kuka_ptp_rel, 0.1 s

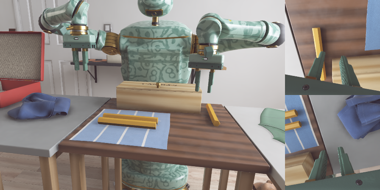R joints 137 55 -102 115 -109 115 -158, 484 -247 179, 0 0 -100, -1 -100 0, 24. L joints 121 53 -93 120 137 -113 87, 479 219 119, 1 0 -100, -30 -95 0, 32. Torso joints 152. Base. Camera 1188 120 272, -95 -17 -26, -18 98 2

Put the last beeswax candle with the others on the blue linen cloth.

L: PTP_REL {A1 1.47, A2 3.09, A3 -0.94, A4 2.38, A5 0.77, A6 -0.40, A7 3.57}
